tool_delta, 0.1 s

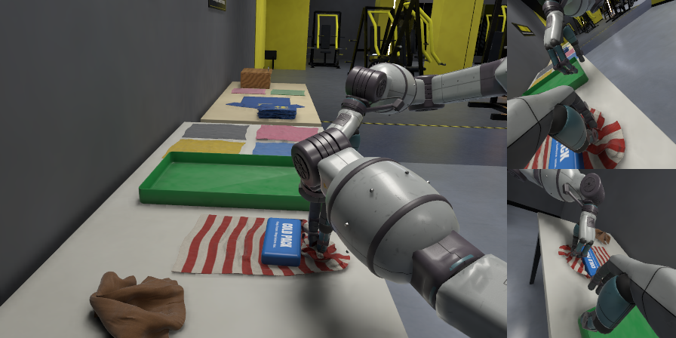R 219 361 1029, -1 100 0, -74 0 -67, 49, tips 21 23 153, 30 93 155, 6 93 154. L 153 432 817, 0 100 0, -9 0 -100, 0, tips 23 -50 151, 29 -70 153, 6 -68 154. Base. Camera 465, 1 32 95, 100 -2 0

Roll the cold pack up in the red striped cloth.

R500500500500500500501t500500500i500500500 L500500500t499503499i500497500m500493499 B500500500
